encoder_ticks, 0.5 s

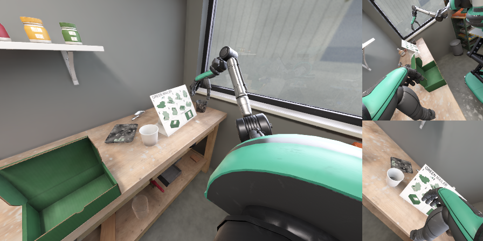R joints 47 65 14 72 64 -104 -30, 427 -607 321, -1 -1 -100, 99 17 -1, 76, tips 15 1 125, 21 93 125, 4 93 125, -12 92 122, -27 92 108. L joints 84 57 -49 73 119 -104 -55, 478 298 332, -7 -14 -99, -10 99 -14, 76, tips 15 -1 125, 21 -92 126, 4 -92 125, -13 -93 122, -28 -94 108. Torso joints 324. Base. Head -48 28. Camera 85 -68 526, 57 -65 -50, -74 -67 4
2584,2787,2213,2869,2773,860,1710,76,15,1,125,21,93,125,4,93,125,-12,92,122,-27,92,108,3000,2691,1485,2874,3407,869,1420,76,15,-1,125,21,-92,126,4,-92,125,-13,-93,122,-28,-94,108,324,0,0,2048,1504,2367

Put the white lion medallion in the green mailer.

2583,2788,2215,2867,2773,860,1708,77,15,1,125,21,93,125,4,92,125,-12,93,122,-28,94,107,3000,2692,1485,2878,3408,870,1423,76,15,-1,125,21,-92,126,4,-92,125,-13,-93,122,-28,-93,108,324,-3,-22,2063,1504,2368
